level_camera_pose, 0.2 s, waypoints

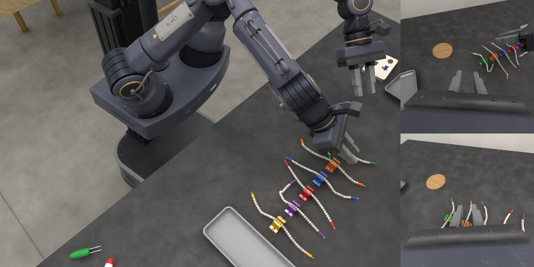R 360 696 416, 68 67 -29, -40 0 -92, 20. L 435 675 602, 18 67 -72, -97 1 -24, 27. Camera 793, -1 82 57, 100 1 0
R590674354568567471460500408020 L609669401518567428403501476027

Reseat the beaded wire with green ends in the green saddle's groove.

R579670346571566475466501406024 L601672392506569427400501492027
